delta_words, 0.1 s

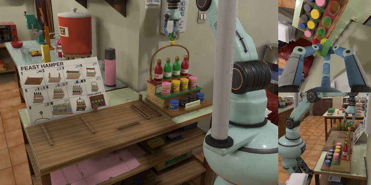R 202 244 1405, 6 100 -3, -52 6 85, 10, tips 0 -15 146, 6 11 142, -5 11 142. Base. Camera 634, 1 40 92, 100 -3 0

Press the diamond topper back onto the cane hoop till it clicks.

R down 2 away 1 tipaway 0 open 1t500526484i483481484m518482484 B500500500
